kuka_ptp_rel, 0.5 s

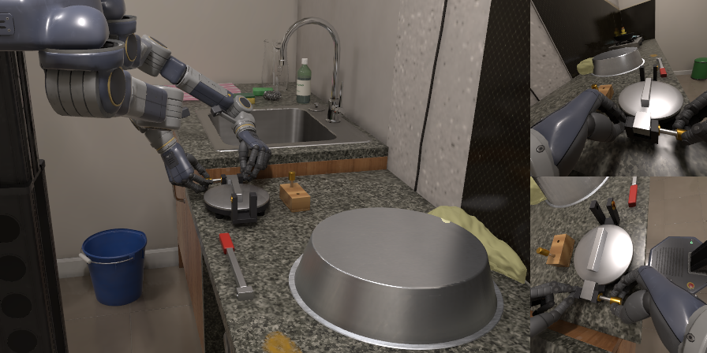R joints -71 69 -88 23 47 -88 -144, 297 318 43, 68 41 -61, 2 -84 -54, 10, tips 14 33 124, 23 56 125, 6 60 124, -10 40 59, -21 40 54. L joints 71 75 -121 57 -24 73 92, 410 328 45, -24 -46 -85, -57 78 -26, 0, tips 15 -41 124, 24 -50 125, 6 -49 125, -10 -41 62, -21 -40 56. Torso joints 641. Base. Camera 215 -1151 617, 15 92 -36, 99 -16 1

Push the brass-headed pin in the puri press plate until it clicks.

R: PTP_REL {A1 0.88, A2 0.12, A3 0.23, A4 -1.54, A5 -0.43, A6 1.35, A7 -1.91}
R: GRIP(0.0)
R: SET_thumb({thumb_x -0.5, thumb_y -0.5, thumb_z 0.6})
R: SET_index({index_x -0.1, index_y 1.1, index_z 0.7})
R: SET_middle({middle_x 0.5, middle_y -1.0, middle_z -0.8})
R: SET_ring({ring_x -0.9, ring_y 1.7, ring_z -2.1})
R: SET_little({little_x -0.2, little_y 0.7, little_z -1.0})
L: PTP_REL {A1 1.37, A2 0.33, A3 -0.38, A4 1.75, A5 -0.28, A6 -0.55, A7 -0.14}
L: SET_thumb({thumb_x 1.7, thumb_y -13.0, thumb_z -5.0})
L: SET_index({index_x -1.6, index_y 5.4, index_z -2.2})
L: SET_middle({middle_x -0.6, middle_y 4.7, middle_z -2.6})
L: SET_ring({ring_x 0.1, ring_y -0.4, ring_z -3.1})
L: SET_little({little_x -0.7, little_y -0.4, little_z -2.5})
SET_base({forward 0.2, left 0.0, turn_left -0.05})
